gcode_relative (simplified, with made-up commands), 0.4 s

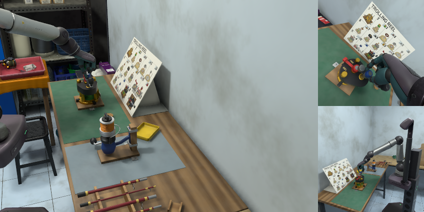R 379 394 176, 0 0 -100, 88 48 0, 1, tips 2 35 125, 29 57 126, 6 45 69, -10 42 62, -21 40 56. Base. Camera 639 -1053 794, 5 88 -48, 100 -5 3

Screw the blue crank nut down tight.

G91 G1 X0.0 Y0.0 Z0.0 A0.0 B0.0 C0.0 S0.0
M100 (thumb) 4.2 -2.4 -0.2
M100 (index) -2.3 1.7 -0.3
